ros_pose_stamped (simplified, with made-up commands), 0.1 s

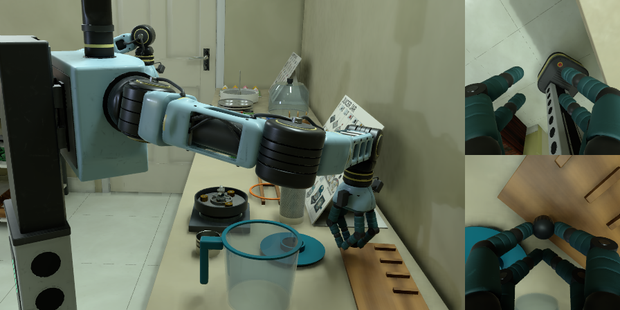R 471 -359 48, -5 -1 -100, 17 -99 0, 19, tips 19 -16 130, 19 19 131, -19 5 130, -19 -6 130. L 289 391 215, 0 0 -100, 47 -88 0, 42, tips 18 29 131, 19 -29 131, -19 -29 131, -19 29 131. Base. Camera -199 -992 521, 48 82 -31, 87 -50 2
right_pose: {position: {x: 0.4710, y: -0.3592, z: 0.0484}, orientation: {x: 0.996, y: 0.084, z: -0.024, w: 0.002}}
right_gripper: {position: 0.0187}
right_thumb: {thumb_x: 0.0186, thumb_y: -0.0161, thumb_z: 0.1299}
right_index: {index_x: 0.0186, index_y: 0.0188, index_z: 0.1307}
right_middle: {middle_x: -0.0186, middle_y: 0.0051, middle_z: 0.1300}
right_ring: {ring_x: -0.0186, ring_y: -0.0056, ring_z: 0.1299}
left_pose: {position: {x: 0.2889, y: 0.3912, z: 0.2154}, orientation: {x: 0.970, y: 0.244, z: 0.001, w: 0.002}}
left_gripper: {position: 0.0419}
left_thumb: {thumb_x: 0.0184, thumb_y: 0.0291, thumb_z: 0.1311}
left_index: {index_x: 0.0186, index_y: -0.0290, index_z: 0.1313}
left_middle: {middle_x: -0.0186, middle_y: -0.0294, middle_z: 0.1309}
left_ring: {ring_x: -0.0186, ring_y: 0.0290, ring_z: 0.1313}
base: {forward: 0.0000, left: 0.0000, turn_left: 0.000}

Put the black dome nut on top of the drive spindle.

right_pose: {position: {x: 0.4711, y: -0.3590, z: 0.0512}, orientation: {x: 0.996, y: 0.084, z: -0.025, w: 0.002}}
right_gripper: {position: 0.0039}
right_thumb: {thumb_x: 0.0186, thumb_y: -0.0048, thumb_z: 0.1258}
right_index: {index_x: 0.0186, index_y: -0.0005, index_z: 0.1230}
right_middle: {middle_x: -0.0186, middle_y: -0.0115, middle_z: 0.1205}
right_ring: {ring_x: -0.0186, ring_y: 0.0105, ring_z: 0.1209}
left_pose: {position: {x: 0.2890, y: 0.3910, z: 0.2154}, orientation: {x: 0.970, y: 0.244, z: 0.001, w: 0.002}}
left_gripper: {position: 0.0425}
left_thumb: {thumb_x: 0.0184, thumb_y: 0.0291, thumb_z: 0.1312}
left_index: {index_x: 0.0186, index_y: -0.0292, index_z: 0.1315}
left_middle: {middle_x: -0.0186, middle_y: -0.0300, middle_z: 0.1313}
base: {forward: 0.0001, left: -0.0001, turn_left: 0.000}
